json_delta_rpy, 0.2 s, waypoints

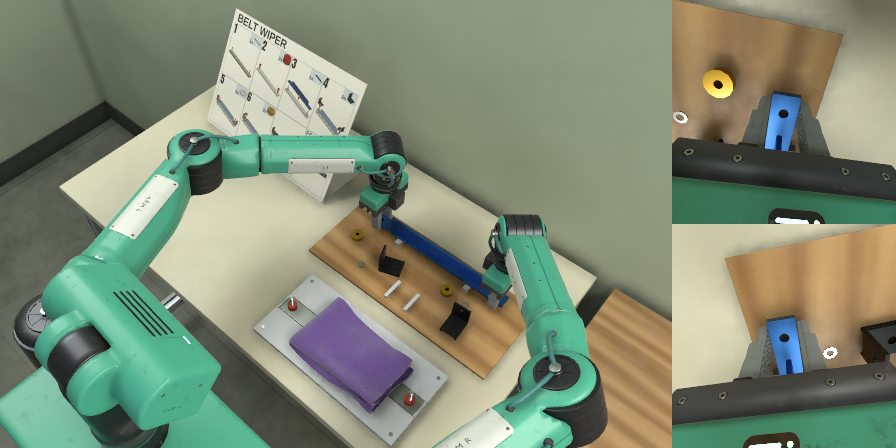R 740 -148 21, 0 -1 -100, -100 -1 0, 28. L 739 159 21, 0 1 -100, 100 0 0, 28. Base. Camera 20 -370 1131, 45 42 -79, 67 -74 -1

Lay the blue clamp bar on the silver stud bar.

{"right": {"position": {"x": -0.1, "y": 0.2, "z": 1.9}, "grip": 0.00}, "left": {"position": {"x": 0.4, "y": -0.6, "z": 1.8}, "grip": 0.16}, "base": {"forward": -0.1, "left": -0.2, "turn_left": 0.0}}
